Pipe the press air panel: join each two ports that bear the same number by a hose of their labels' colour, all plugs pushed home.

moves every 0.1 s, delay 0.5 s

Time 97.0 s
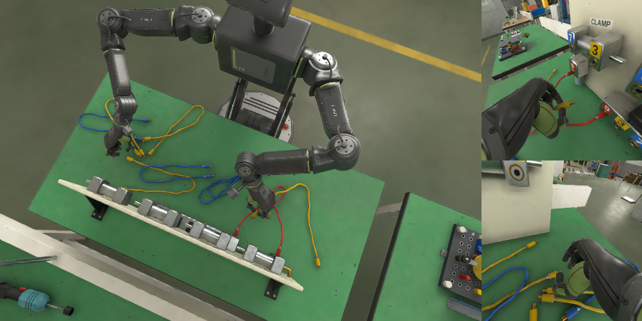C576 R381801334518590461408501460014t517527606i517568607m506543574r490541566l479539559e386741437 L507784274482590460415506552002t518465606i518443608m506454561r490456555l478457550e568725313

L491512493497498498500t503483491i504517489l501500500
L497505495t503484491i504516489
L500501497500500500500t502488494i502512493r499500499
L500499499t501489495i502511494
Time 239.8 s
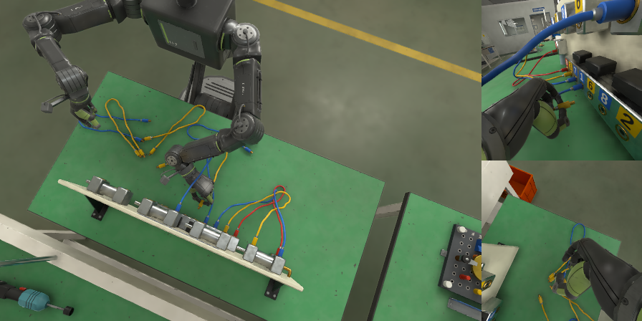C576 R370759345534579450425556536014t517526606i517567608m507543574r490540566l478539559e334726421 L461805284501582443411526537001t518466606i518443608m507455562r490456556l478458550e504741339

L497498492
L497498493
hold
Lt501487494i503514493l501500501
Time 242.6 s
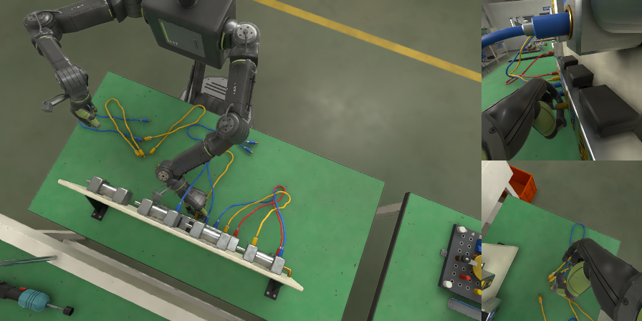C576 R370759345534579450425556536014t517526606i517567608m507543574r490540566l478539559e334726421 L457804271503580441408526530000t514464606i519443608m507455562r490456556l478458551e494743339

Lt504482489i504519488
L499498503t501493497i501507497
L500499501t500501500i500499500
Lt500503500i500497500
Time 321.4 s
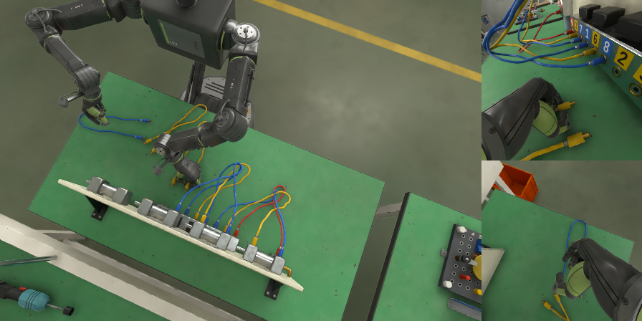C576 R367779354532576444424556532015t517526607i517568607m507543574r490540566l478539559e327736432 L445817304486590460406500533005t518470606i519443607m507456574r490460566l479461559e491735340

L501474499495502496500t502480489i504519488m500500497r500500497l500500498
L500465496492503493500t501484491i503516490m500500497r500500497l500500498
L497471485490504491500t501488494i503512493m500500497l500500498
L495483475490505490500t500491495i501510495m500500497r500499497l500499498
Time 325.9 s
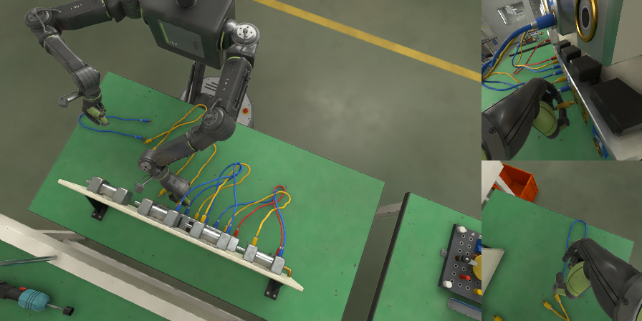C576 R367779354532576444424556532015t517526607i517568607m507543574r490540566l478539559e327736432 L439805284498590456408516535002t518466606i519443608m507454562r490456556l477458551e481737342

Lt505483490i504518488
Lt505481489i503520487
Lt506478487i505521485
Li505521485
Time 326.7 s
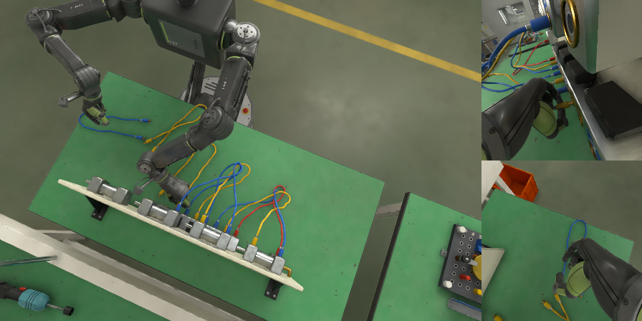C576 R367779355532576444424556532015t517526607i517568607m507543574r490540566l478539559e327736432 L439805283499590456408516535001t516465605i519443607m507454562r490457556l478458551e480738342

L513498526t503487493i503513493m500500499r500499498l500499499
L510498519t502489494i502511494
L506499512t502487494i503512493r499500500
L503500506t500491495i502510494
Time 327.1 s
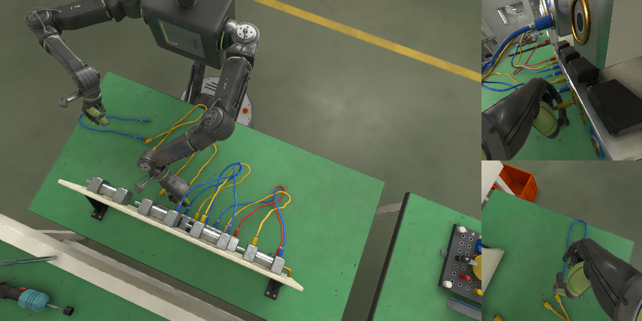C576 R367779354532576444424556532015t517526607i517568607m507543574r490540566l478539559e327736432 L440805286499590456408516535001t518465605i519443607m507454562r490457556l478458551e483736341

Lm500500501l501501501
L501499502
hold
L501499501
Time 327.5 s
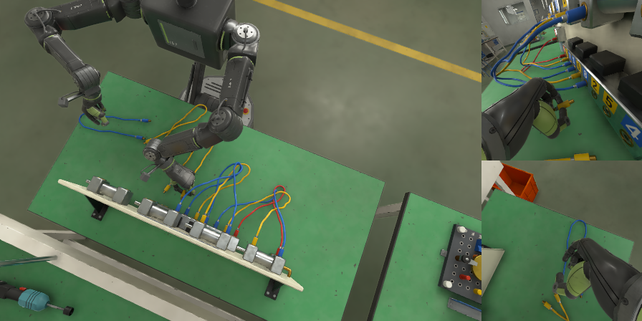C576 R367779355532576444424556532015t517526607i517568607m507543574r490540566l478539559e327736432 L444805295498590456408516535002t519466606i518443607m507454561r490456554l478457550e488734340

hold
hold
L497499490500502499500
L493500480500503499500
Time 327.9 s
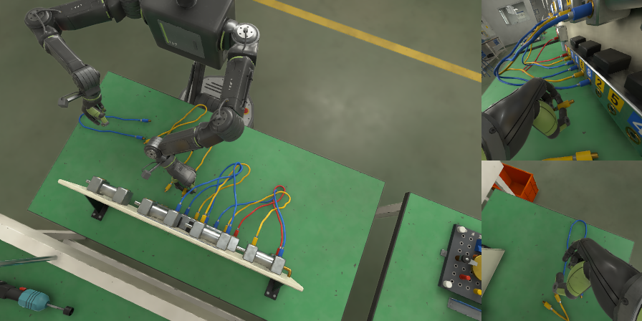C576 R367779354532576444424556532015t517526607i517568607m507543574r490540566l478539559e327736432 L444805296499590456408516535002t519466606i518443607m507454562r489456555l478458550e488734340

L492500475499504499500
L492500477499504498500t501489494i503511493
L494499484t501487493i503513492
L496498492
L500498497t502490495i497511493
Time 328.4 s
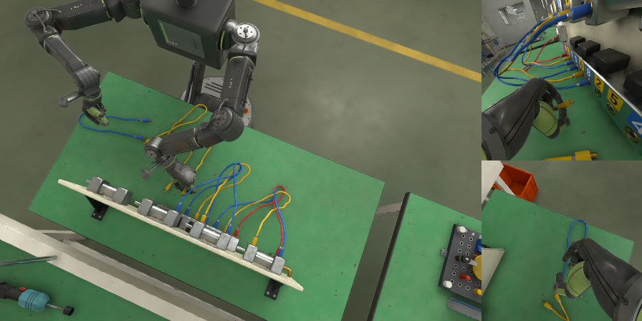C576 R367779354532576444424556532015t517526607i517568607m507543574r490540566l478539559e327736432 L443805293499590456408516536002t519466606i518443607m507454562r489456555l478458550e486735340

L501499500t502491496i501510495
hold
Li502510494
hold
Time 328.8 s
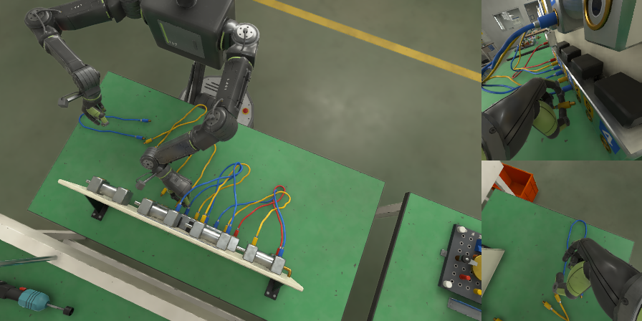C576 R367779354532576444424556532015t517526607i517568607m507543574r490540566l478539559e327736432 L440805285499590456410519540002t518465605i521443607m507454562r489456555l478458550e482736341

L502498501
hold
L501498499
L500499496
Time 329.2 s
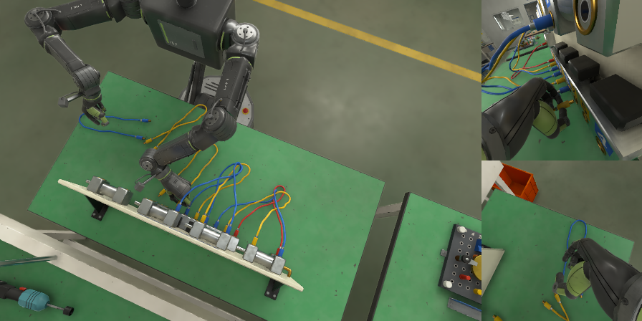C576 R367779354532576444424556532015t517526607i517568607m507543574r490540566l478539559e327736432 L440805284499590455410519540002t519466606i518443608m507454562r489456555l478458550e482737341

L498499494
L497498494
L499498496
Lt502488494i502512493
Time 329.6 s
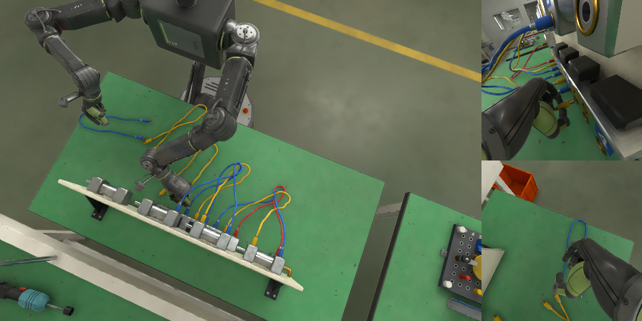C576 R367779354532576444424556532015t517526607i517568607m507543574r490540566l478539559e327736432 L440805284499590455410519540002t519466606i519443607m507454562r489456555l478458550e482736341

R501499500 Lt503485492i503514491
Lt503483490i503516489
L500498498t503480488i504519487
L499496498t504478486i505521485
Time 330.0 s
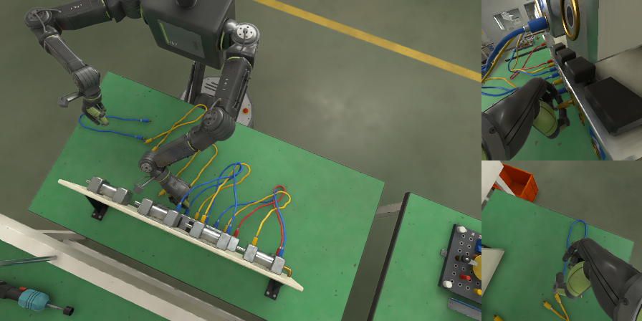C576 R367779354532576444424556532015t517526607i517568607m507543574r490540566l478539559e327736432 L439805282499590456410519540002t518466606i519443607m507454562r489456555l478458550e481737342

L497494497500499500500
L497495495499498501500t504479487
L496496493499498501500
L496497492499497500500
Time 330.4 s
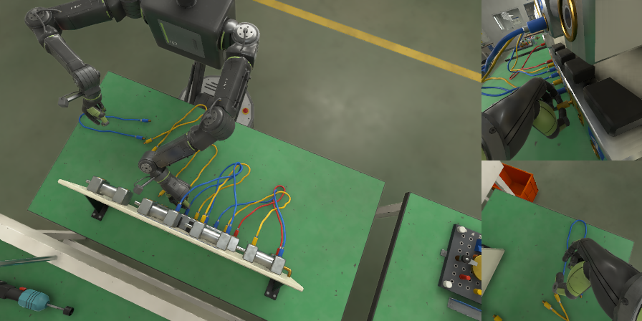C576 R367779354532576444424556532015t517526607i517568607m507543574r490540566l478539559e327736432 L439805282499590456410519540001t518465605i519443607m507454562r489456555l478458550e481737342

L495497490499497500500
L494497488499497501500t504479486
L493497487499497501500
L494497489
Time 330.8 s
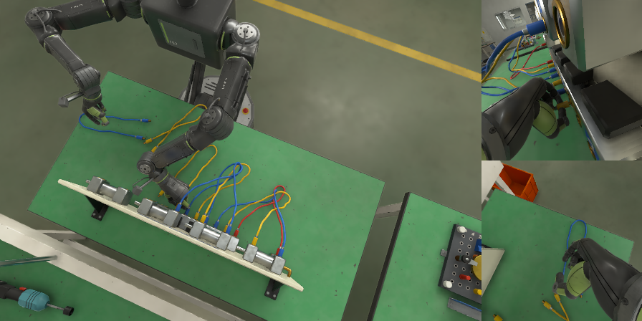C576 R367779355532576444424556532015t517526607i517568607m507543574r490540566l478539559e327736432 L438805281500590455409518538001t517465605i519443607m507454562r489456555l478458550e479738342

L495497489499499501500
hold
hold
L496497491499501500500
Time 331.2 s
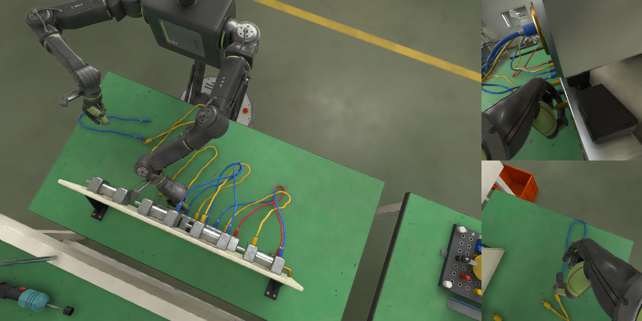C576 R368779355532576444424556532015t517526607i517568607m507543574r490540566l478539559e328736432 L437805279502589455407518532000t515464604i518442607m507454562r489456555l478458550e474741344

hold
hold
L498497496500504500500
L501498501501507500500
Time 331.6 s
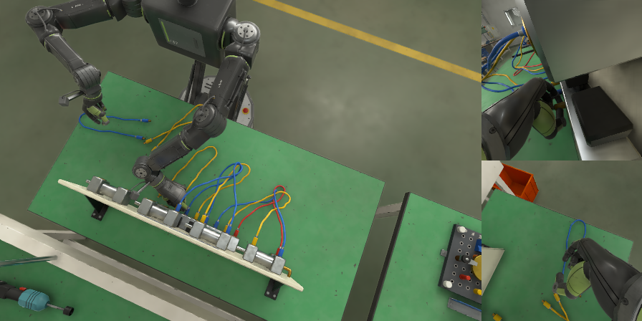C576 R368779355532576444424556532015t517526607i517568607m507543574r490540566l478539559e328736432 L437805279502589455407518531000t513463604i518442607m507454562r489456555l478458550e473741344

L502498503502507499500
L502498504501505499500
L501498504
hold
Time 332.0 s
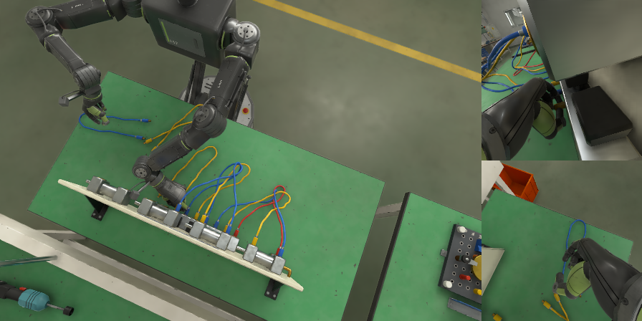C576 R368779355532576444424556532015t517526607i517568607m507543574r490540566l478539559e328736432 L437804279501589454407518532000t514463604i518442607m507454562r489456555l478458550e475740344

L500498503501501500500
hold
hold
L501498502t502484491i503517489
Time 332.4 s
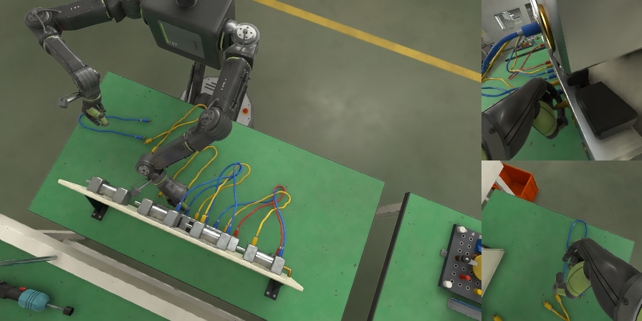C576 R367779354532576444424556532015t517526607i517568607m507543574r490540566l478539559e327736432 L437805280499589455410519539000t516464604i518442607m507454562r489456555l478458550e479738342

L501499501t500494497i501507497
L501499500t500501500i499500500
L501499501t500503500i499498500
L502498505t501505500i500496499
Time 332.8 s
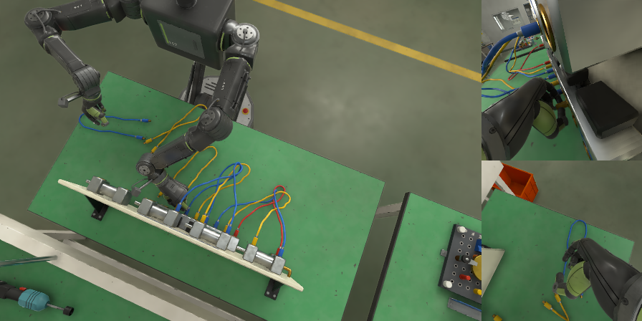C576 R367779354532576444424556532015t517526607i517568607m507543574r490540566l478539559e327736432 L437805280499590456410518540001t517464605i518442607m507454562r489456555l478458550e479738342

L504495511t500510501i499492499m500501505r500502504l501502502
L506489523t501507502i499491499m500501506r500501503l501502505
L504485532t500504501i499495500m500502508r500501505l500501504
L491487534500502502500t501500500i500499500m499501507l500501505
